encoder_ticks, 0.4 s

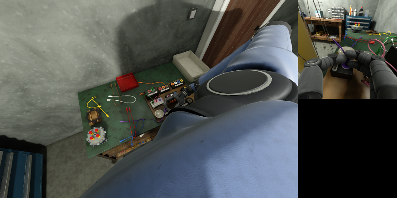R joints 53 81 -123 99 8 55 119, 351 -431 900, 11 95 -30, 99 -11 0, 0, tips 0 -13 160, 15 2 159, -15 12 161. Torso joints 942. Base. Head -39 58. Camera 103 -52 1744, 41 -33 -85, -63 -77 0
2646,2972,646,3170,2134,2672,3397,0,0,-13,160,15,2,159,-15,12,161,942,0,0,2048,1600,2708

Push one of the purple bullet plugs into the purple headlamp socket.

2636,2964,646,3157,2147,2673,3400,0,0,9,143,15,-13,149,-15,-6,150,941,0,0,2048,1601,2708
